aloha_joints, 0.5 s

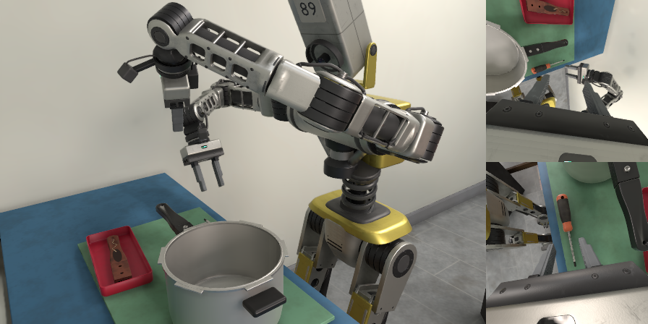R joints 79 83 -82 129 -70 68 -50, 318 -217 158, -1 50 -87, 100 3 0, 45. L joints 113 9 -79 54 -50 94 39, 470 -47 422, -18 -53 -83, -25 -79 56, 65. Torso joints 456. Base. Camera 766 728 611, -47 -81 -35, -86 52 -3
[1.967, 0.160, -1.383, 0.946, -0.878, 1.644, 0.682, 0.59, 1.387, 1.442, -1.437, 2.252, -1.229, 1.191, -0.870, 0.41, 0.456, 0.000, 0.000, 0.000]

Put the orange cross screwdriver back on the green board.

done
